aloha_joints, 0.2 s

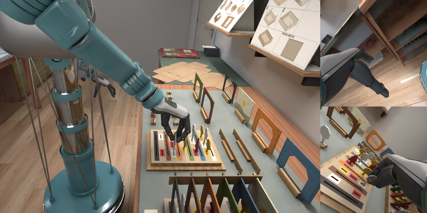R joints 25 69 -74 95 -7 -36 96, 384 -439 935, 9 -9 -99, 98 -18 10, 0, tips 15 38 124, 21 52 126, 4 54 125. L joints 15 36 -116 60 -49 -49 153, 144 310 717, -1 0 -100, -100 0 1, 96, tips 15 12 123, 21 -106 124, 4 -106 125. Torso joints 537. Base. Camera 211 -911 1317, 21 85 -49, 98 -21 5
[0.264, 0.622, -2.026, 1.050, -0.863, -0.860, 2.673, 1.00, 0.015, 0.012, 0.123, 0.021, -0.106, 0.124, 0.004, -0.106, 0.125, 0.441, 1.201, -1.297, 1.659, -0.117, -0.622, 1.675, 0.00, 0.015, 0.038, 0.124, 0.021, 0.052, 0.126, 0.004, 0.054, 0.125, 0.537, 0.000, 0.000, 0.000]

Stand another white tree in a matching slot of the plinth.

[0.264, 0.622, -2.026, 1.050, -0.863, -0.860, 2.673, 1.00, 0.015, 0.012, 0.123, 0.021, -0.106, 0.124, 0.004, -0.106, 0.125, 0.420, 1.192, -1.282, 1.623, -0.143, -0.577, 1.719, 0.00, 0.015, 0.041, 0.123, 0.021, 0.050, 0.126, 0.004, 0.054, 0.125, 0.537, 0.000, 0.000, 0.000]
